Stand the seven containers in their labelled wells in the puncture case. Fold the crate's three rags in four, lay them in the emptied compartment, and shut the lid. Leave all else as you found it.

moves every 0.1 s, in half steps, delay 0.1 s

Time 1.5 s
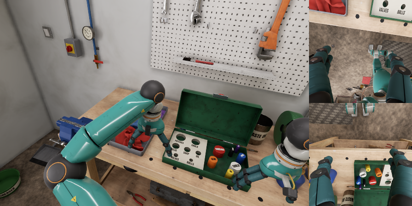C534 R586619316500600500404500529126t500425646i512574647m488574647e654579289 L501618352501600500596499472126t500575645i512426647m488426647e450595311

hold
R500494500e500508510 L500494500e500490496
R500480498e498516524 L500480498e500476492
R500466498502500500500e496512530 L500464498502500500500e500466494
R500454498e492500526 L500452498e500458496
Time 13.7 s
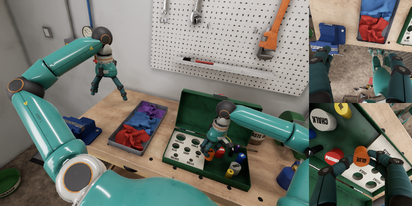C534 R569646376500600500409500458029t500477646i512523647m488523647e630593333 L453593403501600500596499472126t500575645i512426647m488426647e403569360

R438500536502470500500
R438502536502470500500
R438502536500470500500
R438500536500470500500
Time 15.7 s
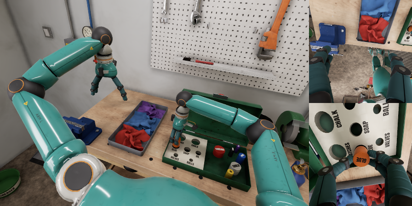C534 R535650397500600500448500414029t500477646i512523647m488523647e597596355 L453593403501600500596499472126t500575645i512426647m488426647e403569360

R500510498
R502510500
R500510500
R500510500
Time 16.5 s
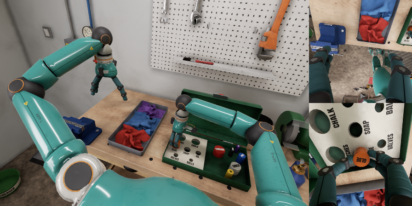C534 R535654396500600500448500414029t500477646i512523647m488523647e598599355 L453593403501600500596499472126t500575645i512426647m488426647e403569360

R500508500
R500506500
hold
hold
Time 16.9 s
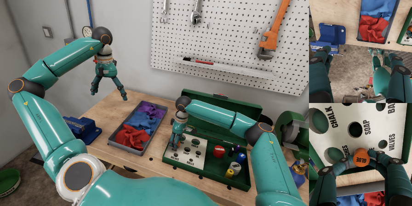C534 R535656396500600500448500414029t500477646i512523647m488523646e598600355 L453593403501600500596499472126t500575645i512426647m488426647e403569360

Rt500507498i500495499m500494499
Rt500502500i500498500m500498500
Rt500499500i500501500m500501500
Rt500498500i500502500m500502500
Rt500497500i500503500m500504500
Ri500503500
Rt500498500i500502500m500501500
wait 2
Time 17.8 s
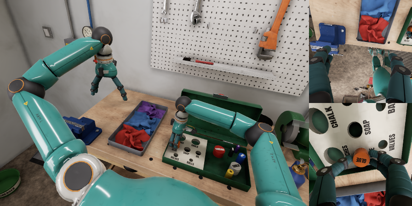C534 R535656396500600500448500414038t500472646i512527647m488527647e598600355 L453593403501600500596499472126t500575645i512426647m488426647e403569360

hold
R500496500
R500490500
R500480500
R500472500
R504462500
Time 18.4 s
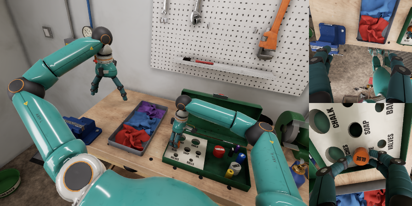C534 R535653396500600500448500414038t500472646i512527647m488527647e598599355 L453593403501600500596499472126t500575645i512426647m488426647e403569360

R512456500500502500500t500498500i500502500m500502500
R532466496500508500500e526476488
R554482492500514500500t500497500i500503500m500503500
R568494492500518500500
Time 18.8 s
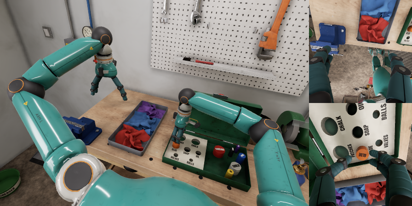C534 R538645396500600500446500416040t500471646i512528647m488528647e600594354 L453593403501600500596499472126t500575645i512426647m488426647e403569360

R572500492500518500500t500497500i500503500m500503500
R570500490500518500500
R570500490500518500500t500497500i500503500m500503500
R570500492498518500500m500503500
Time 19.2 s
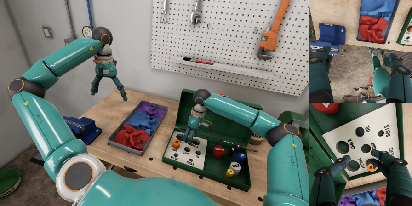C534 R554644394500600501435500424046t500468646i512531647m488531647e613594347 L453593403501600500596499472126t500575645i512426647m488426647e403569360

R572500492498518500500t500497500i500503500m500503500e546494466
R572500490500518500500m500503500e546494464
R570502490500518498500t500497500i500503500m500503500e542496464
R570502490500518498500t500497500m500503500e538496464
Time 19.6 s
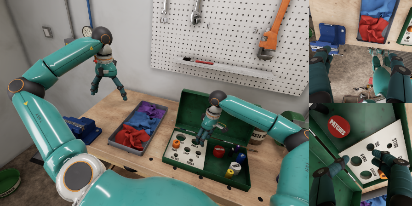C534 R569644392499600500425500434052t500465646i512534647m488534647e624594340 L453593403501600500596499472126t500575645i512426647m488426647e403569360

R570500492500516500500t500497500i500503500m500503500
R566510492498516500500t500497500
R556520494500514500500i500502500m500502500
R534534496500508500500
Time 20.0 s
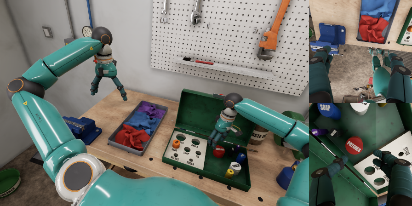C534 R585645390500600500417500444058t500462646i512537647m488537647e632594331 L453593403501600500596499472126t500575645i512426647m488426647e403569360

R512544498
R502540500
R498532500
R500522500
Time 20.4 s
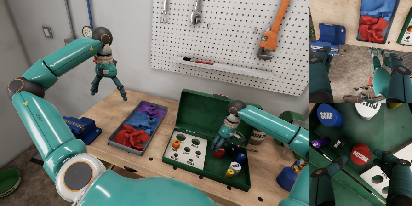C534 R589653389500600500415499447060t500461646i512537647m488538647e634598329 L453593403501600500596499472126t500575645i512426647m488426647e403569360

R500512500
R500506500
hold
hold
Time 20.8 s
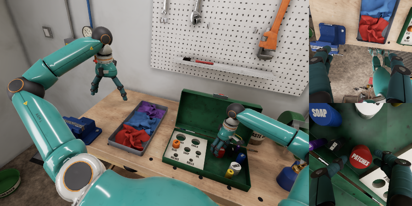C534 R589657389500600500415500447060t500461646i512537647m488538647e634599329 L453593403501600500596499472126t500575645i512426647m488426647e403569360

hold
Rt500505500i500495500m500495500
hold
Rt500505500i500495500m500495500
Rt500506500i500495500m500495500
Rt500506500i500495500m500495500
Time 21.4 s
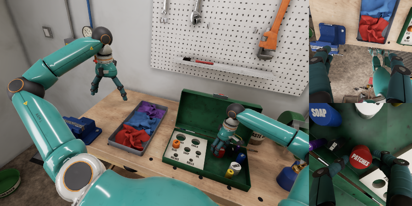C534 R589657389500600500415500447050t500466646i512533647m488533647e634599329 L453593403501600500596499472126t500575645i512426647m488426647e403569360

Rt500501500i500495500m500499500
Rt500502499i500499499m500499499
Rt500506498i500497499m500496499
Rt500510498i500495499m500493499
Rt500511498i500493499m500492499
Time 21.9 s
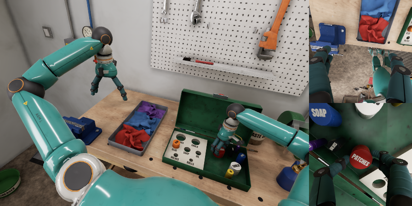C534 R589657389500600500415500447046t500468646i512531647m488532647e634599329 L453593403501600500596499472126t500575645i512426647m488426647e403569360

Rt500510498
Rt500509498
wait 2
R500496500
R500490500
R500482500
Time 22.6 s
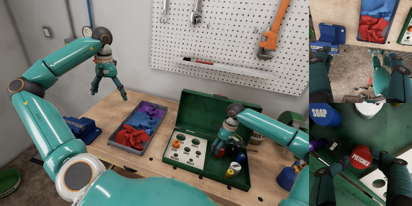C534 R589656389500600500415500447045t500469645i512530647m488532647e634599329 L453593403501600500596499472126t500575645i512426647m488426647e403569360

R498474500
R496464504
R490462506500502500500
R470474514500504500500e480482522
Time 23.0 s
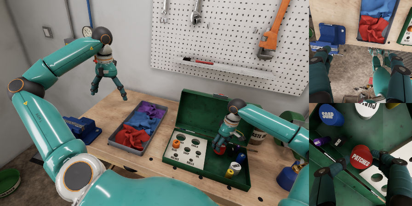C534 R589650390500600500415500447045t500469645i512530647m488532647e634597329 L453593403501600500596499472126t500575645i512426647m488426647e403569360

R452486524500504500500
R444494528500504500500
R442496528500506500500
R442500528500506500500
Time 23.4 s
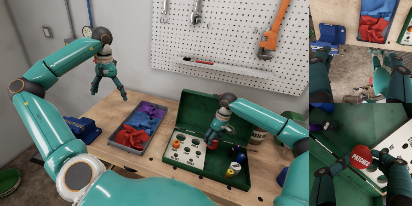C534 R578647395500600500413500450045t500469645i512530647m488532647e628595336 L453593403501600500596499472126t500575645i512426647m488426647e403569360

R440500530500504500500
R440500530502504500500
R440500530502506500500
R442500528500506500500e446494532
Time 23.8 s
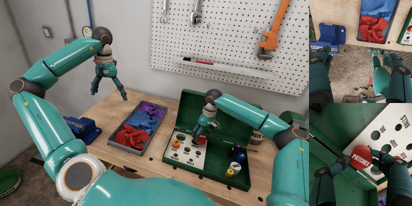C534 R567647400500600500412500453045t500469645i512530647m488532647e617596345 L453593403501600500596499472126t500575645i512426647m488426647e403569360

R442500528500506500500
R442500528
R446500526500504500500
R452500524500504500500
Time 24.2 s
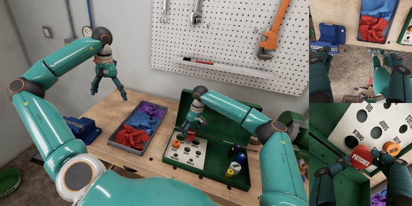C534 R552647408500600500410500457045t500469645i512530647m488532647e605595352 L453593403501600500596499472126t500575645i512426647m488426647e403569360

R458502520502504500500
R472508514
R484514508
R492516504
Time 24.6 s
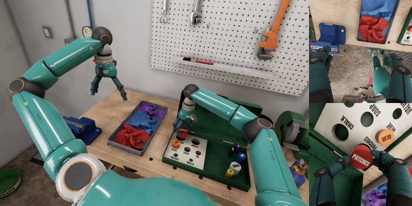C534 R545648411500600500409500459045t500469645i512530647m488532647e595596356 L453593403501600500596499472126t500575645i512426647m488426647e403569360

R498512502500502502500
hold
R500500500500500500500
hold
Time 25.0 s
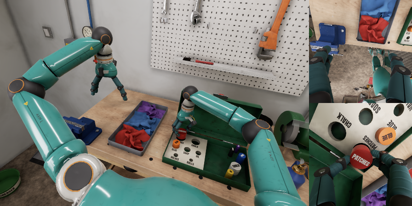C534 R544650412499600500408500460045t500469645i512530647m488532647e594597356 L453593403501600500596499472126t500575645i512426647m488426647e403569360

hold
hold
R502502498
R500504498
R500506498
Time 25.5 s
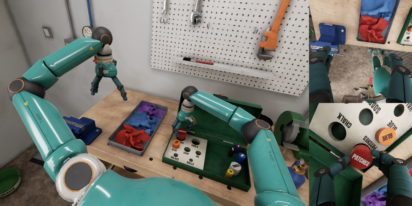C534 R544651412500600500409500460045t500469645i512530647m488532647e594597356 L453593403501600500596499472126t500575645i512426647m488426647e403569360

R500508498
R500510498
R500512500
R500510500
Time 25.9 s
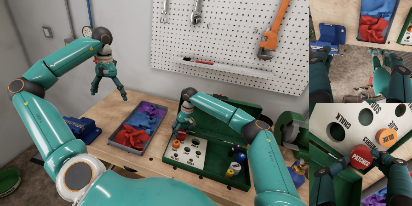C534 R544653411500600500408500460045t500469645i512530647m488532647e595598356 L453593403501600500596499472126t500575645i512426647m488426647e403569360

R500510500
R500510500
R500510500
R500508500
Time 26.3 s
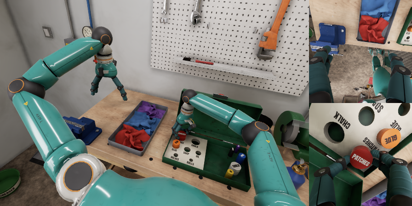C534 R544655411500600500408500460045t500469645i512530647m488532647e595600356 L453593403501600500596499472126t500575645i512426647m488426647e403569360

R500508500
R500508500
R500506500
hold
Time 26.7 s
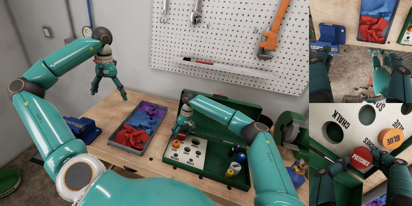C534 R544657411500600500409500460045t500469645i512530647m488532647e595601356 L453593403501600500596499472126t500575645i512426647m488426647e403569360

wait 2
Rt500504499i500496499m500496499
Rt500499500i500499500m500499500
Rt500499500i500502500m500502500
Rt500498500i500503500m500503500
Ri500503500m500503500
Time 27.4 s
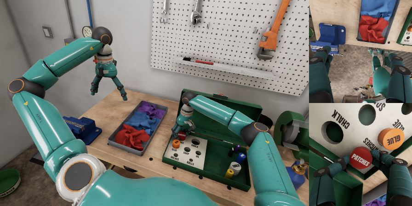C534 R544657411500600500409500460048t500467646i512531647m488533647e595601356 L453593403501600500596499472126t500575645i512426647m488426647e403569360

hold
Rt500498500m500499500
Rt500499500m500499500
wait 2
R500498500
R500492500
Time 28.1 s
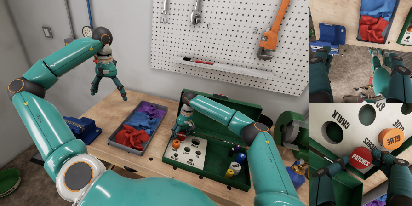C534 R544657411500600500409500460052t500465646i512534647m488534647e595601356 L453593403501600500596499472126t500575645i512426647m488426647e403569360

R500482500e498482500
R500474500
R500464500
R504458498
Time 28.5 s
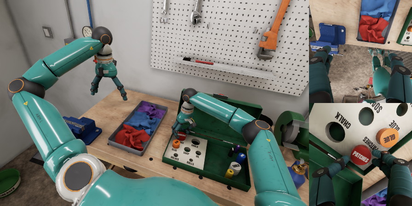C534 R544652411500600500409500460052t500465646i512534647m488534647e595598356 L453593403501600500596499472126t500575645i512426647m488426647e403569360

R516460488500508500500
R532468474500514500500
R544484464500520500500
R552496458498524500500
